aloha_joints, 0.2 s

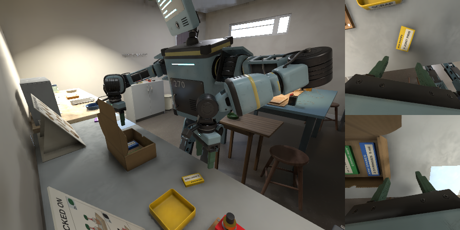R joints 80 37 -72 103 73 -98 50, 458 -179 113, 1 -1 -100, 19 -98 1, 68. L joints 117 69 -125 122 -96 70 -151, 361 346 88, 0 0 -100, -39 -92 0, 73. Torso joints 501. Base. Camera 771 636 455, -62 -70 -36, -74 67 -4
[2.049, 1.205, -2.184, 2.121, -1.673, 1.216, -2.635, 0.66, 1.399, 0.652, -1.261, 1.792, 1.280, -1.711, 0.879, 0.62, 0.501, 0.000, 0.000, 0.000]

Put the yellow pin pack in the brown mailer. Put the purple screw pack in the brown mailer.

[2.050, 1.205, -2.184, 2.121, -1.673, 1.217, -2.633, 0.66, 1.377, 0.815, -1.244, 1.819, 1.301, -1.674, 0.595, 0.62, 0.501, 0.000, 0.000, 0.000]
